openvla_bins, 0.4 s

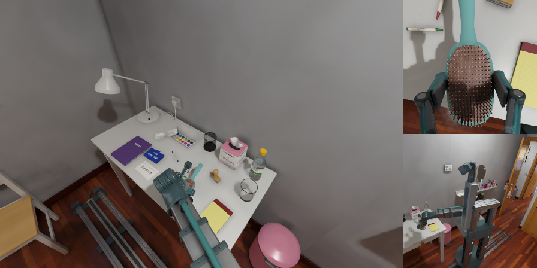R -73 251 799, 18 39 90, 89 32 -32, 68. Base. Head 52 42. Camera 1593, 0 -74 -67

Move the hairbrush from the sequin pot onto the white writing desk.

125 167 164 127 127 125 154 128 128 128 128 128
